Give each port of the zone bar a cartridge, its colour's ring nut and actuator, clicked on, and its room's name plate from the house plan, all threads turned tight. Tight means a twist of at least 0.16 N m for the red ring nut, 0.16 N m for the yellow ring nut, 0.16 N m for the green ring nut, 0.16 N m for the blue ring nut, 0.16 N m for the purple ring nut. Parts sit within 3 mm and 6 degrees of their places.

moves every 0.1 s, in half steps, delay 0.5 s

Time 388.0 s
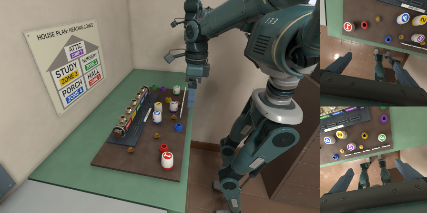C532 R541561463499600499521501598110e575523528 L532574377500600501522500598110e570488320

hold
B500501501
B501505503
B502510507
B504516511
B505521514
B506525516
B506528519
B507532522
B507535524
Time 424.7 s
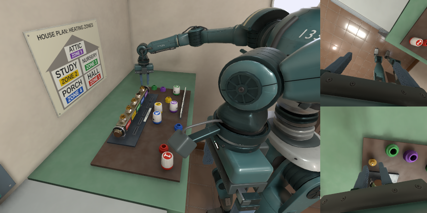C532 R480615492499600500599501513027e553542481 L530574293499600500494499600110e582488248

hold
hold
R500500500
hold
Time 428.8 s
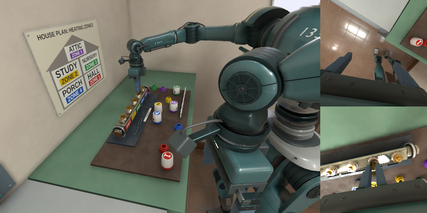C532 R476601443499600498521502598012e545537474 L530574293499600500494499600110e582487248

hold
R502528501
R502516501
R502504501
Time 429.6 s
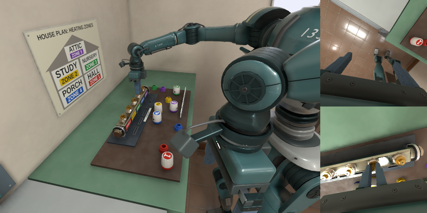C532 R476604443498600498522502598012e545537474 L531574293499600501494499600110e582487248

R500500500500500500537
hold
hold
hold
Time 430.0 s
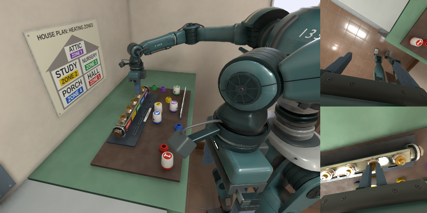C532 R476604443499600498521502598012e545537474 L530574293499600500494500600110e582487248

hold
hold
hold
hold
R504490499
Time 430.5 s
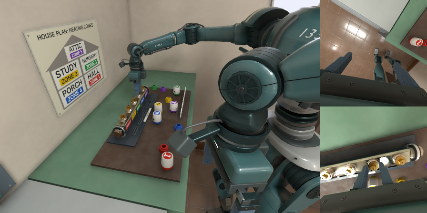C532 R476604443499600498521502598038e545537474 L530574293499600500494499600110e582487248

R511482499500502500500
R523478499500518500500
R538484499500536500500
R554492500500558500500
R565500501501574498500
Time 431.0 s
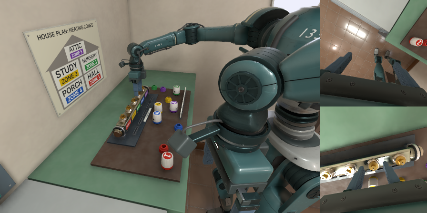C532 R476603443499600498521502598049e545537474 L530574293499600500494499600110e582487248

R568508504501582498500
R568514511501584498500
R565518518500586500500
R561520525500586500500
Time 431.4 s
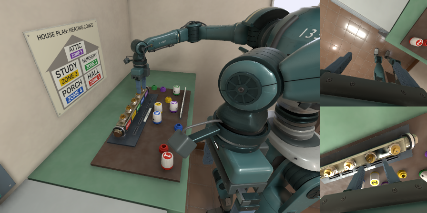C532 R484600443498600498544502590049e551535480 L530574293499600500494499600110e582487248

R557524532501586498500
R554526536501584498500
R551528537500584500500
R549530538500582500500
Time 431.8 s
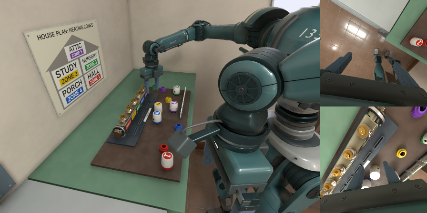C532 R498602445498600499587502549049e560536487 L530574293499600501494499600110e582487248

R544530535498568499500
R533530527498550499500
R522528517500526500500
R513524511
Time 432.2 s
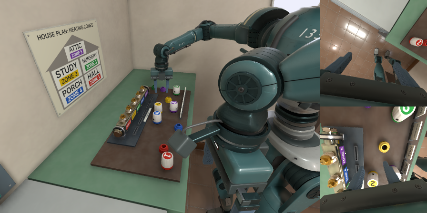C532 R509608452499600500600501490049e571536493 L530574293499600501494499600110e582487248

R505518504
R502512501
hold
R498502499
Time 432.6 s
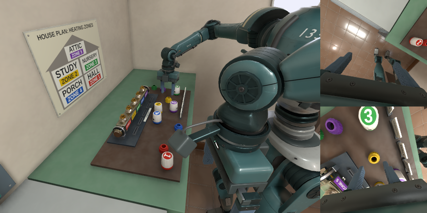C532 R516614458499600499589500454049e578536496 L530574293499600500494499600110e582487248

hold
hold
R500512500e492498498
R500526500e489498496
